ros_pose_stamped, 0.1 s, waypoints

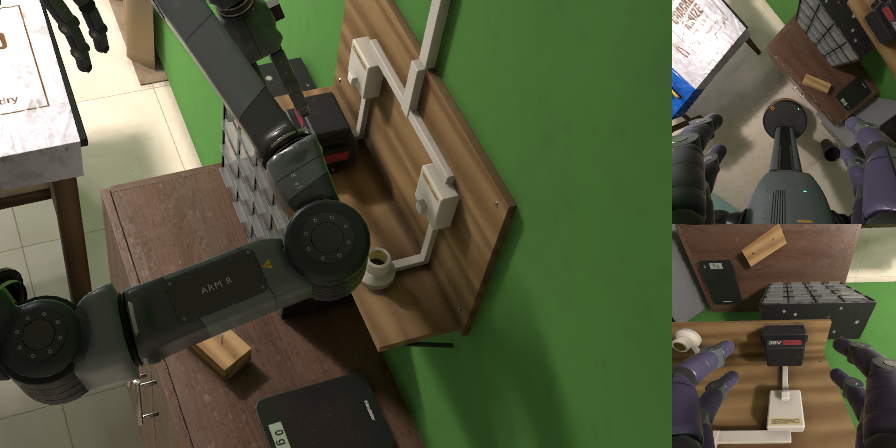R 666 -241 575, 25 -26 -93, 70 71 0, 125, tips 22 -72 176, 22 72 176, -22 72 176, -22 -72 176. L 452 28 725, 0 0 -100, 0 -100 0, 151, tips 22 88 176, 22 -88 176, -22 -88 176, -22 88 176. Camera -441 -709 1748, 60 18 -78, 40 -91 10
right_pose: {position: {x: 0.6658, y: -0.2413, z: 0.5752}, orientation: {x: 0.374, y: 0.909, z: -0.072, w: 0.169}}
right_gripper: {position: 0.1246}
right_thumb: {thumb_x: 0.0221, thumb_y: -0.0720, thumb_z: 0.1758}
right_index: {index_x: 0.0221, index_y: 0.0719, index_z: 0.1763}
right_middle: {middle_x: -0.0221, middle_y: 0.0718, middle_z: 0.1763}
right_ring: {ring_x: -0.0221, ring_y: -0.0721, ring_z: 0.1761}
left_pose: {position: {x: 0.4518, y: 0.0276, z: 0.7249}, orientation: {x: 1.000, y: 0.001, z: 0.000, w: 0.001}}
left_gripper: {position: 0.1513}
left_thumb: {thumb_x: 0.0221, thumb_y: 0.0876, thumb_z: 0.1759}
left_index: {index_x: 0.0221, index_y: -0.0876, index_z: 0.1759}
left_middle: {middle_x: -0.0221, middle_y: -0.0876, middle_z: 0.1759}
left_ring: {ring_x: -0.0221, ring_y: 0.0877, ring_z: 0.1759}

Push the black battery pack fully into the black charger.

finished: true
